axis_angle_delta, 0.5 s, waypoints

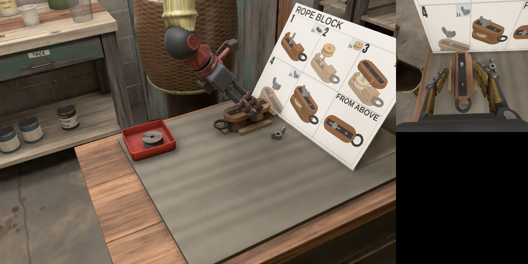R 495 91 79, -20 59 -78, 95 32 0, 73. Camera 1369 -144 621, -81 9 -57, 16 99 -7

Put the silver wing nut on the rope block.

position: 1.2 0.9 3.1; rotation: -0.74 -0.49 0.47 6.2
